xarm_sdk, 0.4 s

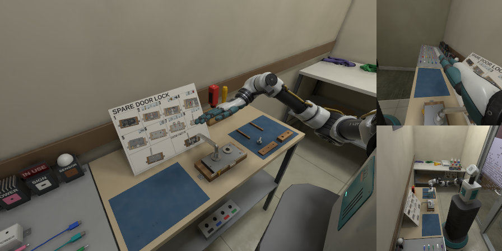R 412 -184 1022, -17 55 -82, 62 71 34, 30, tips 56 104 74, 27 144 97, 5 153 102, -17 144 98, -39 120 88. Base. Camera 175 288 1452, 52 -60 -61, -77 -64 -3
arm.set_servo_cartesian([412.2, -183.6, 1022.1, 157.2, -27.4, 150.0])
arm.set_gripper_position(263)
arm.move_thumb(55.7, 103.7, 74.3)
arm.move_index(26.6, 143.8, 96.6)
arm.move_middle(4.7, 153.1, 102.4)
arm.move_ring(-17.4, 144.4, 97.7)
arm.move_little(-39.1, 120.5, 88.4)
base.move(0.0, 0.0, 0.0)

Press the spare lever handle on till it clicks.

arm.set_servo_cartesian([421.1, -169.5, 1010.2, 152.3, -2.6, 163.6])
arm.set_gripper_position(260)
arm.move_thumb(55.7, 103.4, 74.5)
arm.move_index(27.0, 143.0, 97.2)
arm.move_middle(4.7, 153.1, 102.3)
arm.move_ring(-18.1, 144.1, 97.7)
arm.move_little(-39.5, 122.6, 85.2)
base.move(-0.1, 0.0, 0.0)
